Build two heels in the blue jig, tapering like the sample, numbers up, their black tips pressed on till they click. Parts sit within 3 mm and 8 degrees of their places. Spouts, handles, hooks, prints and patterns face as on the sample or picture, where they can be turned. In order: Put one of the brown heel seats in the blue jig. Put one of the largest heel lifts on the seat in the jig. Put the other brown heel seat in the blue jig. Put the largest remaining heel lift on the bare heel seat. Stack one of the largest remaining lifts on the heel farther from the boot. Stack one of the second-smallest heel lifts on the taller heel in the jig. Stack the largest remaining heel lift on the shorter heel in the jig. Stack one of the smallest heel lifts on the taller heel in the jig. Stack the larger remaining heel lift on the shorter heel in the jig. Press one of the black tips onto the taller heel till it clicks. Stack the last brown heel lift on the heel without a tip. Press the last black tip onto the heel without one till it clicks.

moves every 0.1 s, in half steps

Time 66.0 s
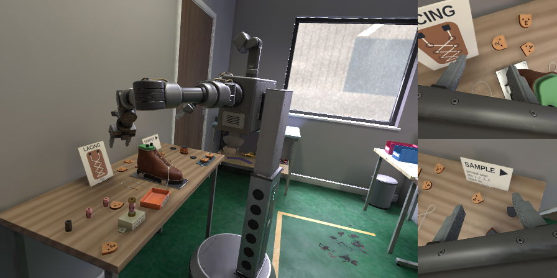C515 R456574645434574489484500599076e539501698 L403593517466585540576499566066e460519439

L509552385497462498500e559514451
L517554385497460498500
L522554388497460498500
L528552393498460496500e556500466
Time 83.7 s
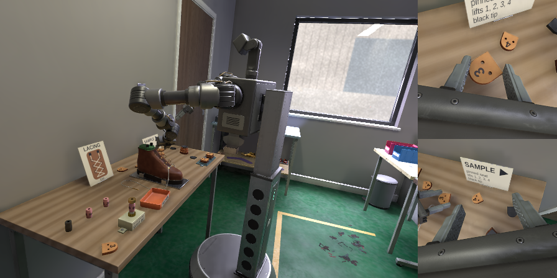C515 R456574645434574489484500599076e539500698 L441618599461572558583501555052e431533514

L561492525501542498500e502516480
L560492522500542500500e501502496
L562494523500542500500e499498504
L563496524500542500500
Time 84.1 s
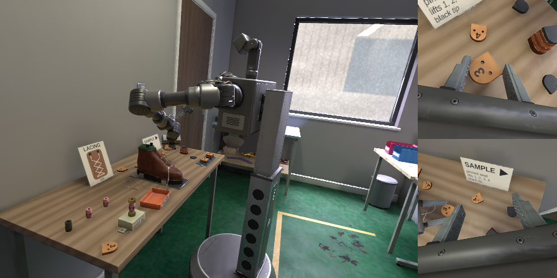C515 R456574644434574489484500599076e539500698 L453616604479572566596500530052e431534512

L563496524500542500500
L560496522500542500500
L558496521500542500500
L561496521501540498500
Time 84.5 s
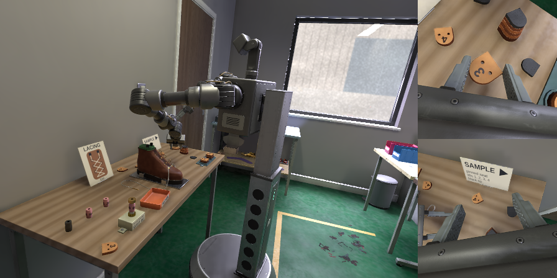C515 R456574645434574489484500599076e539500698 L463616608496572569600500505052e431534515

L563496522501542498500
L564498520500542500500e501486537
L561498521500542500500
L562500519500540500500
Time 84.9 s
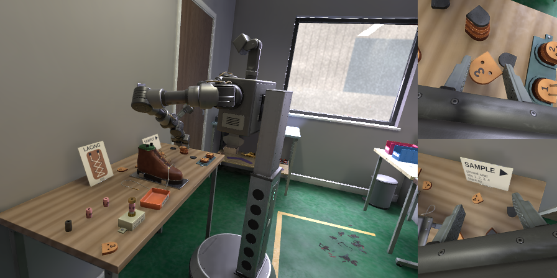C515 R456574645434574489484500599076e539500698 L477615613518572567596500473052e432532522

L561500518498540499500
L561500518500542500500
L559500517500542500500
L561502518500542500500
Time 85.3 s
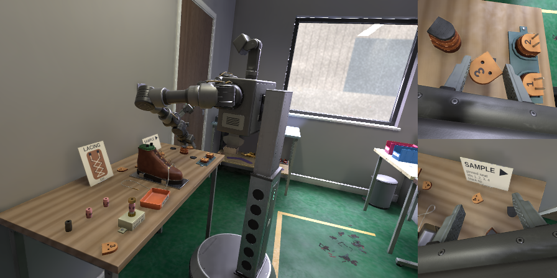C515 R456574645434574489484500599076e539500698 L489615616536572559585500448052e433531531

L559502517500540500500
L559502517500540500500
L560500515500542500500
L560502515500542500500
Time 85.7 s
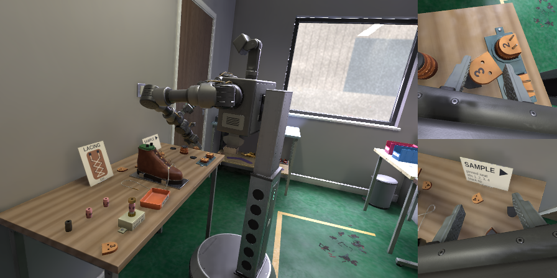C515 R456574645434574489484500599076e539500698 L501616620551572547567500426052e437530543

L556502514500540500500e530490569
L553502515500536500500
L541500511500528500500
L528502505500520500500
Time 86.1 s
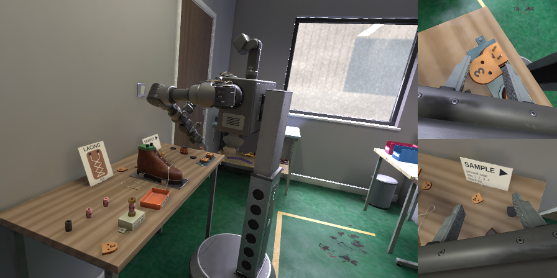C515 R456574645434574489484500599076e539500698 L511616623561572533547500412052e442529555

L513500502
hold
hold
hold
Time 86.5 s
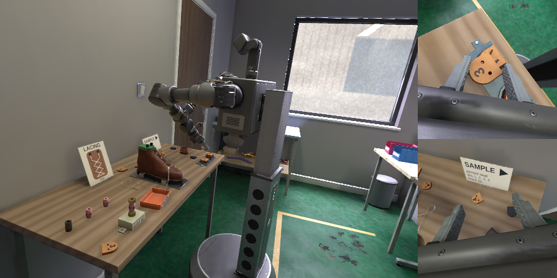C515 R456574645434574489484500599076e539500698 L512616623563572530543500410052e444528557

hold
L517502500
L534502500
L549506500
